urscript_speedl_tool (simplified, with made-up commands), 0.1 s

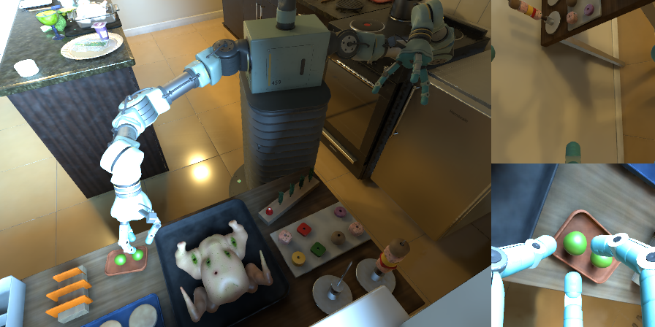R -312 675 347, -5 91 -40, -93 -19 -32, 37, tips 0 -26 147, 23 14 146, -23 13 146. L 452 474 715, -34 58 -74, -71 36 61, 142, tips 0 82 147, 71 -41 147, -71 -41 147. Base. Camera 739, -3 74 68, 100 4 0

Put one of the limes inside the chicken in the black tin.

right: speedl(in_tool([0.001, 0.020, 0.054, 0.32, -0.17, -0.21]), a=5)
right: rq_move(211)
right: set_thumb([0.000, 0.049, -0.020])
right: set_index([-0.062, -0.036, -0.020])
right: set_middle([0.058, -0.035, -0.020])
left: speedl(in_tool([0.000, 0.000, 0.000, 0.00, 0.00, 0.00]), a=5)
left: rq_move(0)
left: set_thumb([0.000, 0.000, 0.000])
left: set_index([0.000, 0.000, 0.000])
left: set_middle([0.000, 0.000, 0.000])
set_base([0.000, 0.000, 0.00])
